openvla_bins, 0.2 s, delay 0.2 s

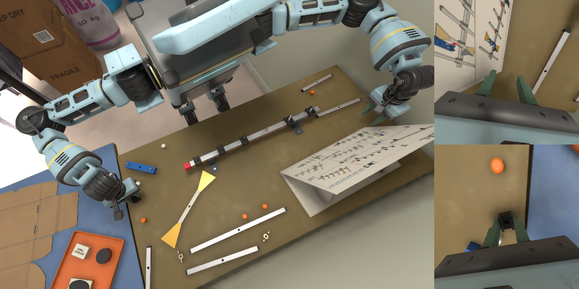R -329 209 769, 9 41 91, -83 53 -16, 28. L 595 -106 756, 9 41 91, -40 -82 41, 45. Base. Camera 779, -9 -41 -91

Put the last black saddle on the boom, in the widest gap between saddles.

127 124 119 128 128 128 1 127 122 120 128 128 128 104 128 128 128
